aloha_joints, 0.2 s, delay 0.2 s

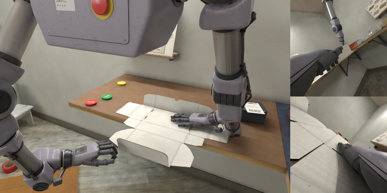R joints 27 6 17 -111 72 46, 447 -107 770, 1 35 -94, 1 94 35, 33, tips 56 104 75, 31 146 94, 5 157 96, -20 148 93, -44 123 85. L joints -47 -2 65 -50 68 13, 62 86 799, 50 -50 -71, -50 50 -71, 0, tips 64 -96 80, 24 -80 104, 5 -84 111, -14 -78 106, -33 -68 91. Torso joints 587. Base. Camera -383 -290 1350, 81 42 -42, 46 -89 2
[-0.821, -0.039, 1.140, -0.872, 1.195, 0.228, 0.00, 0.064, -0.096, 0.080, 0.024, -0.080, 0.104, 0.005, -0.084, 0.111, -0.014, -0.078, 0.106, -0.033, -0.068, 0.091, 0.478, 0.113, 0.290, -1.934, 1.264, 0.806, 0.34, 0.056, 0.104, 0.075, 0.031, 0.146, 0.094, 0.005, 0.157, 0.096, -0.020, 0.148, 0.093, -0.044, 0.123, 0.085, 0.587, 0.000, 0.000, 0.000]

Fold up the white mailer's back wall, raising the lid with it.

[-0.822, -0.038, 1.141, -0.871, 1.195, 0.228, 0.00, 0.064, -0.096, 0.080, 0.024, -0.082, 0.105, 0.005, -0.084, 0.111, -0.014, -0.079, 0.106, -0.033, -0.068, 0.091, 0.471, 0.110, 0.307, -1.959, 1.248, 0.829, 0.18, 0.055, 0.104, 0.075, 0.030, 0.140, 0.100, 0.005, 0.154, 0.102, -0.021, 0.147, 0.094, -0.044, 0.124, 0.084, 0.587, 0.000, 0.000, 0.000]
